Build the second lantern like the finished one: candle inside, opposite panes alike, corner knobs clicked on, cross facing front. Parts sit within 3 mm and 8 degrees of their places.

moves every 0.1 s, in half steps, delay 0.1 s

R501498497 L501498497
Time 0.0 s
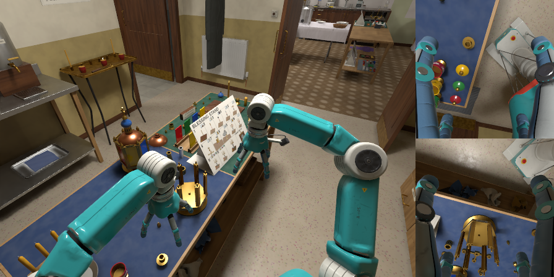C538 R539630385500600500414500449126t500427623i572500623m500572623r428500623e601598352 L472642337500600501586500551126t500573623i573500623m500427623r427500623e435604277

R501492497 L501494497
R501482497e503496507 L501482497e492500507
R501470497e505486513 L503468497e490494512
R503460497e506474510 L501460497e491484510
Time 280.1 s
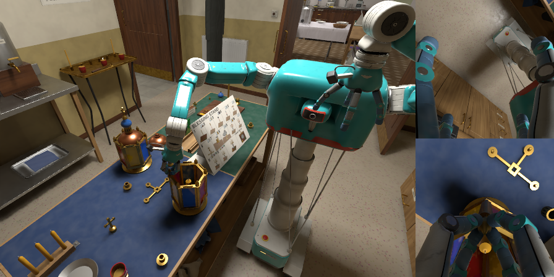C538 R463661406479598495563518576011t500487623i513500623m500511623r489500622e490582474 L592572371499600500414500550126t500573623i573500623m500427623r427500623e656553363

R501506502i483499490r517499490
R501506502i483499490r517499490
R501508502t500514492i481499489m500479486r519499488
R501508502t500515491i479499487m500477484r522499486
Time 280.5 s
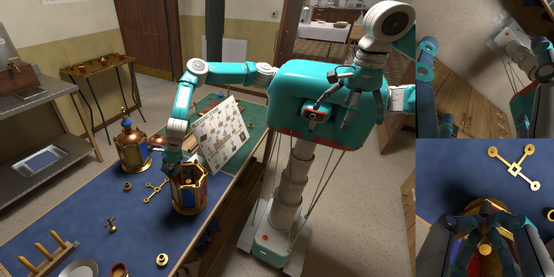C538 R463662406478597495563518575010t500487623i512500622m500511623r489500622e490583474 L592572371499600500414499550126t500573623i573500623m500427623r427500623e656553363

R503504501t500517490i477499485m500475482r524499484
Ri477499485r524499484
Rt500515492i480499488m500478486r520499487
Rt500516490i478499486m500477484r522499485
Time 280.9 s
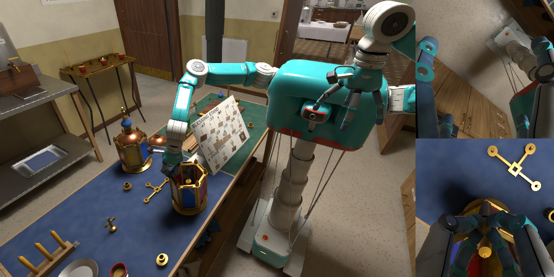C538 R463664406478598495563518575010t500487623i512500622m500510622r489500622e490583474 L592572371499600500414500550126t500573623i573500623m500427623r427500623e656553363

Rt500517490i477499485m500475483r523499484
Rt500513493i482499490m500481488r518499489
Rt500505498i493500497m500493497r506500497
Rt500499500i501500500m500501500r499500500
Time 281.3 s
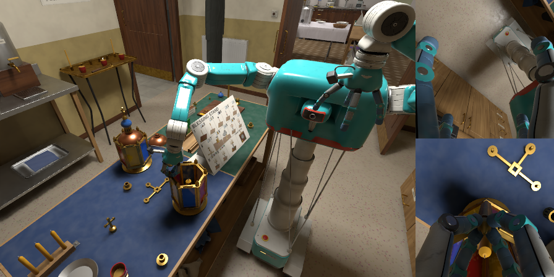C538 R463664406479598495563518575010t500487623i512500623m500511623r489500622e490583474 L592572371499600500414500550126t500573623i573500623m500427623r427500623e656553363

Rt500498500i502500500m500502500r498500500
Rt500497500i503500500m500503500r497500500
Rt500496500i503500500m500504500r496500500
Rt500493500i507500500m500508500r492500500
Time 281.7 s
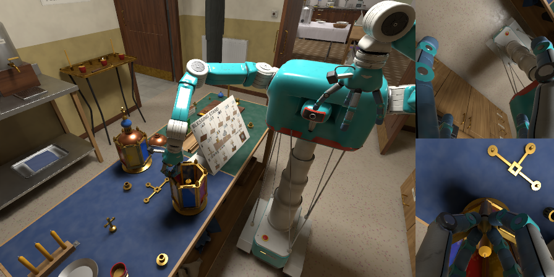C538 R463664406479598495563518576017t500484623i516500623m500513623r486500623e490583474 L592572371499600500414500550126t500573623i573500623m500427623r427500623e656553363

Rt500495500i505500500
Ri504500500
Rm500503500
R499498503502500499500
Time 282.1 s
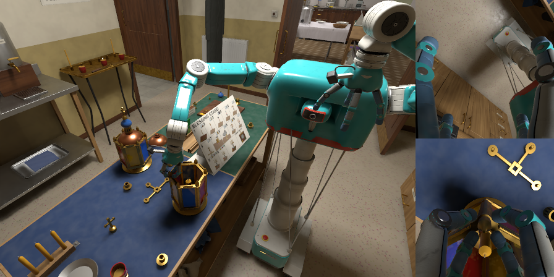C538 R463664406479598495563518576028t500478623i521500623m500520623r480500623e490583474 L592572371499600500414500550126t500573623i573500623m500427623r427500623e656553363

R499496503502500495500
R500496500503500490500
R498496501503500486500
R498496501502500484500
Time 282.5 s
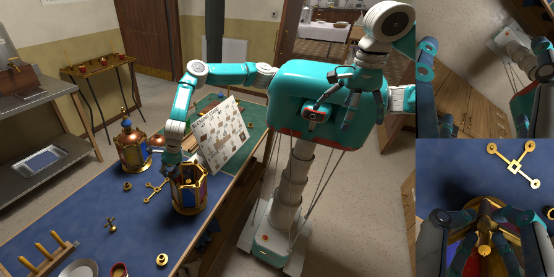C538 R463664406484599497564513576030t500478623i521500623m500521623r479500623e490585473 L592572371499600500414500550126t500573623i573500623m500427623r427500623e656553363

R498494501502500482500
R498494501502500484500
R499494503503500486500
R501494502502500489500
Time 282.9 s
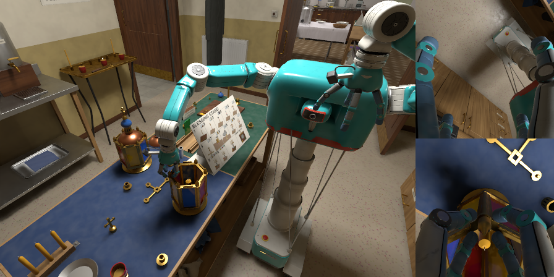C538 R462663406494600499565505576030t500478623i521500623m500521623r479500623e490587471 L592572371499600500414500550126t500573623i573500623m500427623r427500623e656553363

R501496502502500493500
hold
hold
hold
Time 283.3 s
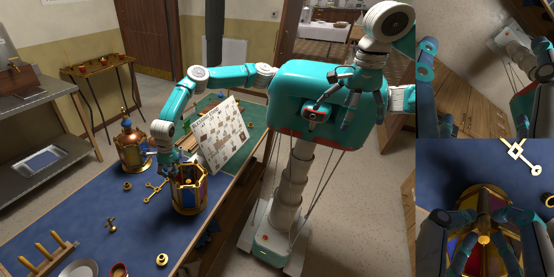C538 R462663406500600500565500576030t500478623i521500623m500521623r479500623e491588469 L592572371499600500414500550126t500573623i573500623m500427623r427500623e656553363

hold
hold
R502498499
hold
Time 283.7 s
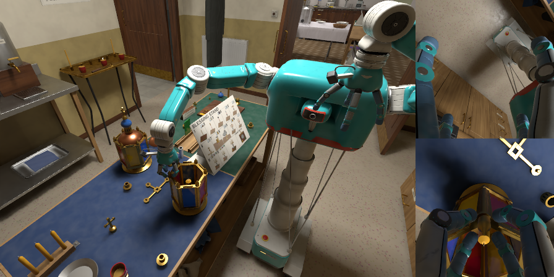C538 R462663406500600500565500576030t500478623i521500623m500521623r479500623e491588469 L592572371499600500414500550126t500573623i573500623m500427623r427500623e656553363

hold
hold
Rt500505500i495500500m500495500r504500501
hold
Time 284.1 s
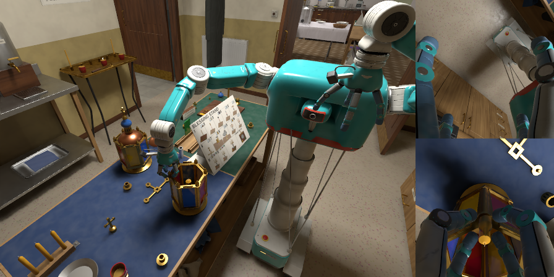C538 R462663405500600500565500576030t500478623i521500623m500521623r479500623e491588469 L592572371499600500414500550126t500573623i573500623m500427623r427500623e656553363

R501498502t500505500i495500500r504500500
Rt500505500i495500500m500495500r506500500
Rt500505500i495500500m500495500r506500500
Rt500505500i495500500m500495500
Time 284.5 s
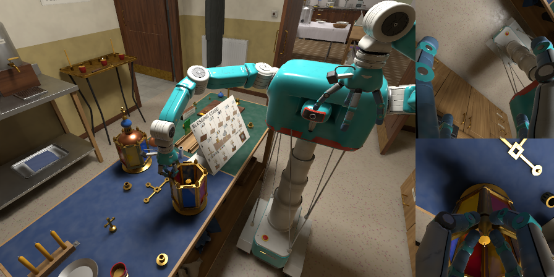C538 R462663405500600500565500576019t500484623i516500623m500517623r483500623e491588469 L592572371499600500414500550126t500573623i573500623m500427623r427500623e656553363

Ri494500500m500495500r506500500
Rt500500499i499500499m500499499r506500499
Rt500505497i493500496m500494497r506500497
R501498502t500512493i483500490m500485491r515500490
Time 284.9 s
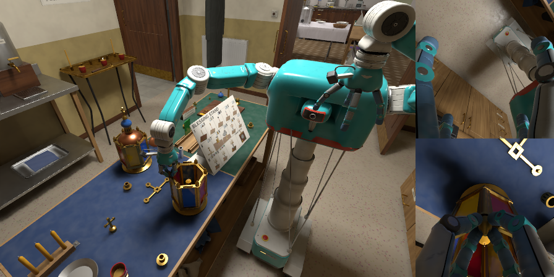C538 R462663405500600500565500576014t500486624i514500624m500513624r488500624e491588469 L592572371499600500414500550126t500573623i573500623m500427623r427500623e656553363

Rt500515492i479500488m500481489r519500488
Rr518500489
hold
Rt500513493
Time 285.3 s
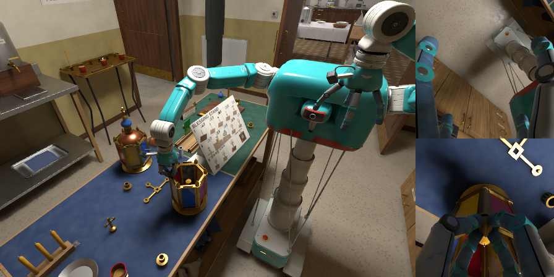C538 R462663405500600500565500576011t500488623i513500623m500512623r489500623e491588469 L592572371499600500414500550126t500573623i573500623m500427623r427500623e656553363

hold
hold
R501498502
R501500502
R501506502
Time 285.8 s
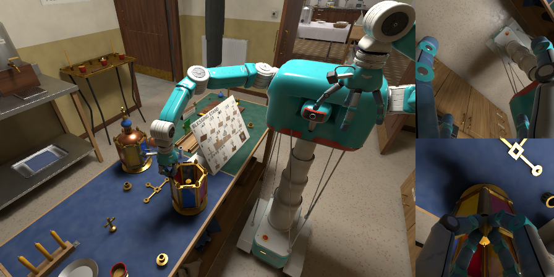C538 R462663405500600500565500576011t500488623i513500623m500512623r489500623e491588469 L592572371499600500414500550126t500573623i573500623m500427623r427500623e656553363

R501510502
R501514502t500514492i478500487m501480488r520500488
R501518502t500516491i476500485m501478486r522500486 L498498501
R501518502t500517490i474500483m501476485r524500484
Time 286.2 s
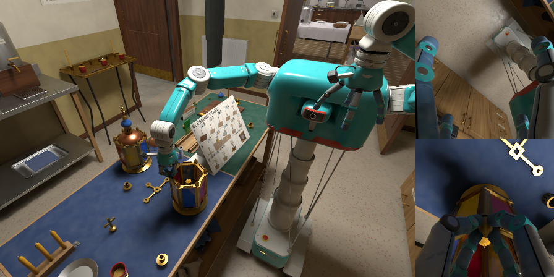C538 R462664405500600500565500576009t500489623i512500623m500511622r490500622e491589468 L593572371499600500414499550126t500573623i573500623m500427623r427500623e656553363

R501508502m501477485r523500485
R501504502m501477485
R501498502m501477485
R501492502
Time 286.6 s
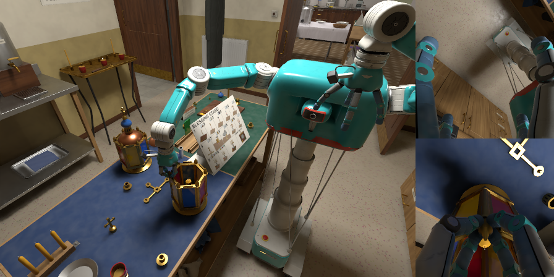C538 R462665405500600500565500576009t500489622i512500623m500511622r490500622e491589468 L592572371499600500414499550126t500573623i573500623m500427623r427500623e656553363

R501490502
R501488502t500512494i481500489m501484491r516500491
Rm501484491
R501494502m501484491r516500490
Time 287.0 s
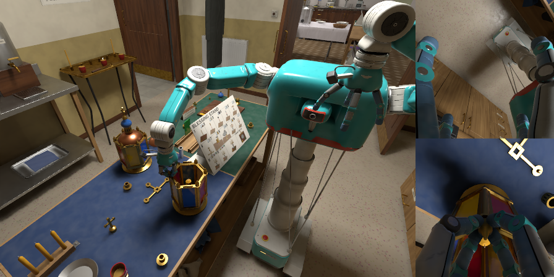C538 R462664405500600500565500576009t500489623i512500623m500511622r490500623e491589469 L592572371499600500414500550126t500573623i573500623m500427623r427500623e656553363

Rt500512493m501483491
Rm501483491
Rm501483490
Rm502483490
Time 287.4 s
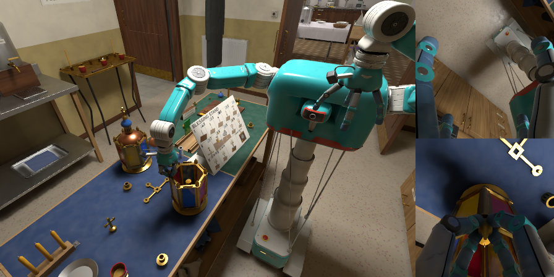C538 R462663405500600500565500576009t500489623i512500623m500512623r490500623e491588469 L592572371499600500414500550126t500573623i573500623m500427623r427500623e656553363

R501494502m502483490
Rm502483490
R503494501m502483490
Rm502483490
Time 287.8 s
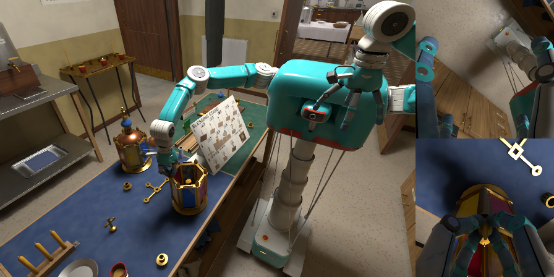C538 R462663405500600500565500576009t500489623i512500623m500511623r490500623e491588469 L592572371499600500414500550126t500573623i573500623m500427623r427500623e656553363

Rm502483490
Rm502483490
Rt500509495i485500492m501487493r513500493
Rt500503499i495500498m501495498r504500498
Rt500499500i501500500m500501500r499500500
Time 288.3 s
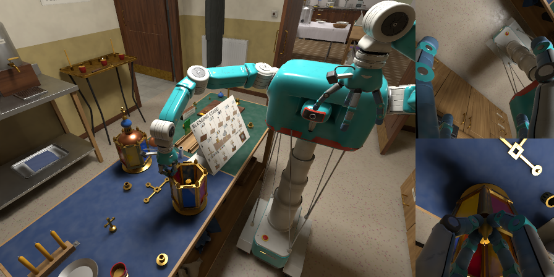C538 R462663405500600500565500576010t500489623i512500623m500512623r489500623e491588469 L592572371499600500414500550126t500573623i573500623m500427623r427500623e656553363

Rt500498500i502500500m500502500r498500500
Rt500497500i503500500m500503500r497500500
Rt500496499i504500499m500504499r496500499
Rt500492500i507500500m500508500r492500500
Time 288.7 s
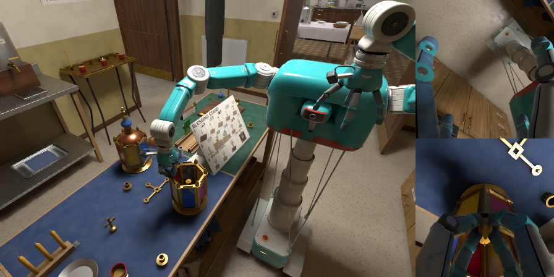C538 R462663405500600500565500576016t500485623i515500624m500514623r487500623e491588469 L592572371499600500414500550126t500573623i573500623m500427623r427500623e656553363

Ri506500500
Rr494500501
hold
hold
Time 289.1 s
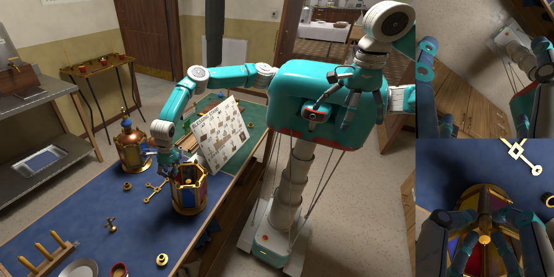C538 R462663405500600500565500576030t500478623i521500623m500521623r480500623e491588469 L592572371499600500414500550126t500573623i573500623m500427623r427500623e656553363

R501498502
hold
R501498502
R501498502
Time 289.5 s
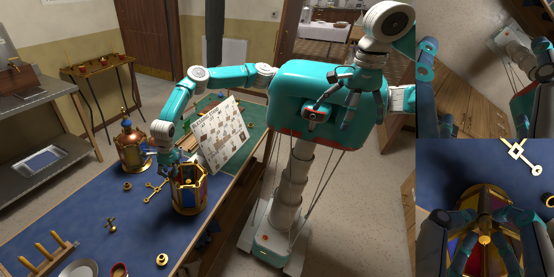C538 R462663405500600500565500576030t500478623i522500623m500522623r479500623e491588469 L592572371499600500414500550126t500573623i573500623m500427623r427500623e656553363

hold
hold
Rt500505500i495500500m500496500r504500500
Rt500506500i494500500m500495500r505500500
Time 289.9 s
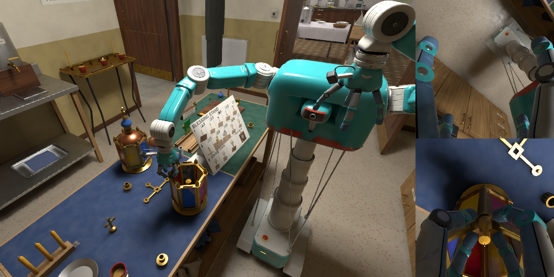C538 R462663405500600500565500576030t500478623i522500623m500522623r479500623e491588469 L592572371499600500414500550126t500573623i573500623m500427623r427500623e656553363

R501498502t500506500r505500500
Rt500506500i494500500m500495500r506500500
Rt500506500i494500500m500495500r506500500
Rt500506500i494500500m500495500r506500500
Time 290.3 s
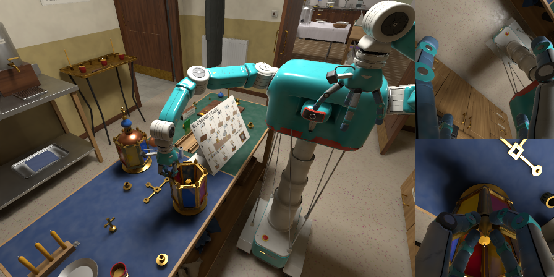C538 R462663405500600500565500576017t500486624i515500624m500516623r485500624e491588469 L592572371499600500414500550126t500573623i573500623m500427623r427500623e656553363

Rt500503500m500495500r506500500
Rt500503498i496500498m500498499r503500498
Rt500509495i486500493m500489494r512500493
Rt500516490i477500485m500480487r521500486
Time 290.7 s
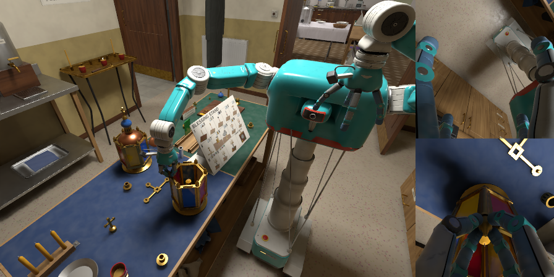C538 R462663405500600500565500576013t500488624i513500624m500514624r487500624e491588469 L592572371499600500414500550126t500573623i573500623m500427623r427500623e656553363

Rt500519488i472500481m500475483r526500482
Ri473500481m500476484r525500483
Ri474500482
hold
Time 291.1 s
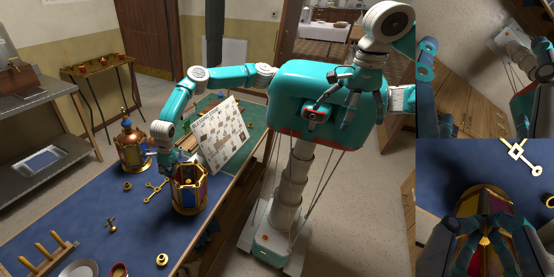C538 R462663405500600500565500576010t500489623i512500623m500512622r489500623e491588469 L592572371499600500414500550126t500573623i573500623m500427623r427500623e656553363

hold
R503498501
R503502501
R503508501
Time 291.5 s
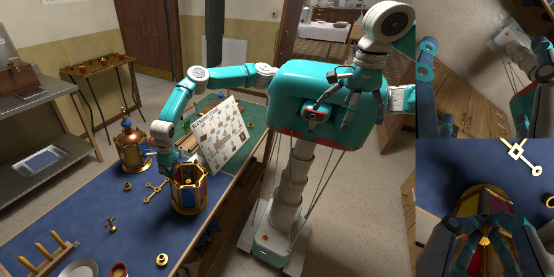C538 R462664405500600500565500576010t500489623i512500623m500512622r489500623e491589469 L592572371499600500414500550126t500573623i573500623m500427623r427500623e656553363

R503512503
R503518503
R503522501
R503518501
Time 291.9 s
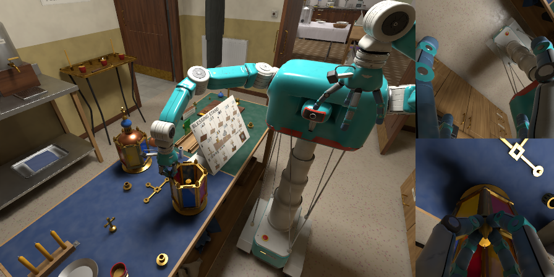C538 R462665405500600500565500576009t500490623i511500623m500512622r490500622e491589468 L592572371499600500414499550126t500573623i573500623m500427623r427500623e656553363

Rm500478486r523500485
R503506501
R503500503
R503494503
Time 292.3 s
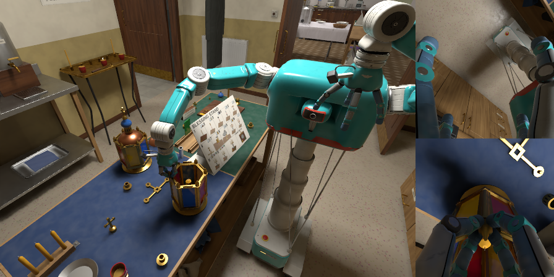C538 R462665405500600500565500576009t500490623i512500623m500512622r489500622e491589469 L592572371499600500414500550126t500573623i573500623m500427623r427500623e656553363

R503490501
R503488501
hold
R503488503
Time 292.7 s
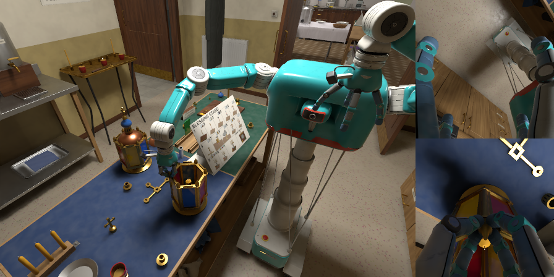C538 R462665405500600500565500576009t500490623i511500623m500512622r489500622e491589469 L592572371499600500414500550126t500573623i573500623m500427623r427500623e656553363

hold
hold
Rt500509495i486500493m500488494r513500493
R503490501t500500499i499500500m500499500r501500500
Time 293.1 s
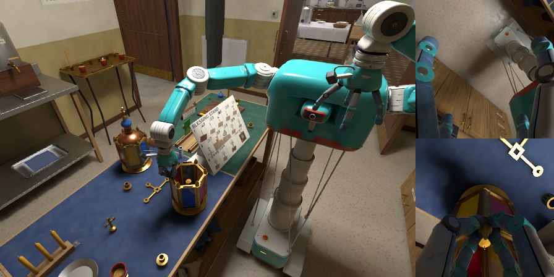C538 R462665405500600500565500576009t500489623i511500623m500512622r489500623e491589469 L592572371499600500414500550126t500573623i573500623m500427623r427500623e656553363

Rt500499500i501500500m500501500r499500500
Rt500498500i502500500m500502500r497500500
Rt500497500i503500499m500503499r497500499
R503492501t500492499i507500498m500508499r492500499
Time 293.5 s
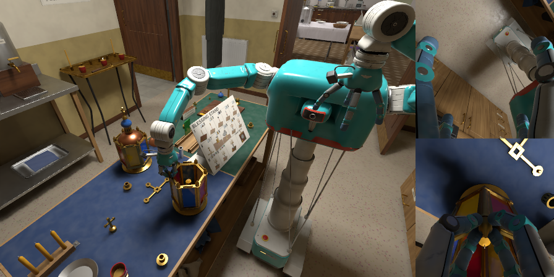C538 R462664405500600500565500576015t500486623i515500624m500515623r487500623e491589469 L592572371499600500414500550126t500573623i573500623m500427623r427500623e656553363

R503484503t500492500i508500499m500509500r492500500
R500472506i506500500m500506501
R498456511t500498500m500502501
R496448523501496502500
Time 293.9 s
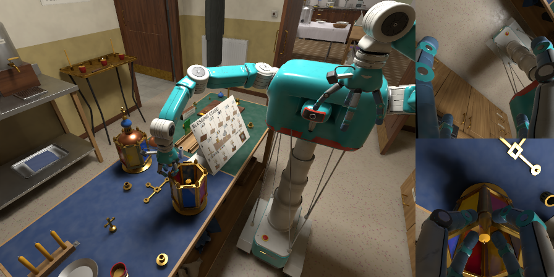C538 R462661406500600500565500576030t500479623i521500623m500522622r480500623e491587470 L592572371499600500414500550126t500573623i573500623m500427623r427500623e656553363

R490460557505488502500
R481476591508482503500e488472569
R476488606508480503500e490476581
R476494606508480503500e497478581
